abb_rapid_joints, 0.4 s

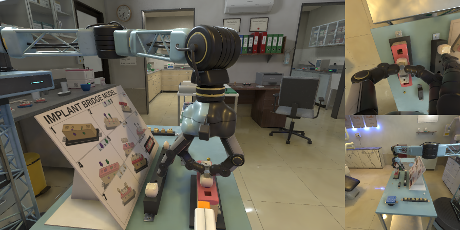R joints -26 89 -83 67 86 84 144, 903 -92 965, 0 0 -100, -100 9 0, 9, tips 0 -19 157, 30 104 172, 0 14 159, -30 104 172. Torso joints 641. Camera 917 -481 1224, -23 93 -29, 97 23 -1
MoveAbsJ [-25.7,88.9,-83.3,67.0,86.3,84.0,144.0], vmax, fine, tool0;
g_MoveTo 9.5;
Set_thumb [0.0,-18.9,157.3];
Set_index [30.3,103.7,171.6];
Set_middle [0.0,13.9,159.2];
Set_ring [-30.3,103.5,171.8];
Set_torso [640.8];

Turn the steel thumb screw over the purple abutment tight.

MoveAbsJ [-25.6,88.9,-83.2,67.0,86.4,83.9,120.4], vmax, fine, tool0;
g_MoveTo 16.7;
Set_thumb [0.0,-23.1,157.2];
Set_index [30.3,103.3,171.8];
Set_middle [0.0,16.5,159.2];
Set_ring [-30.3,103.2,172.0];
